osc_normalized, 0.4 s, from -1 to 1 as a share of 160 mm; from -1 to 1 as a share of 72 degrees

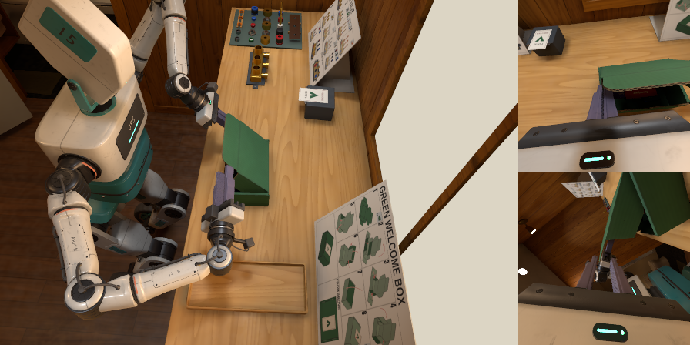R 455 -128 204, -12 99 2, -66 -6 -75, 31. L 459 107 129, 68 6 -73, 11 -99 2, 2. Base. Camera 595 -702 1029, -4 58 -81, 99 11 2

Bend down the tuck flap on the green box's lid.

[0.016, 0.157, 0.023, -0.003, 0.074, 0.006, 0.52, 0.000, 0.000, 0.000, 0.000, 0.000, 0.000, 1.00, 0.000, 0.000, 0.000]
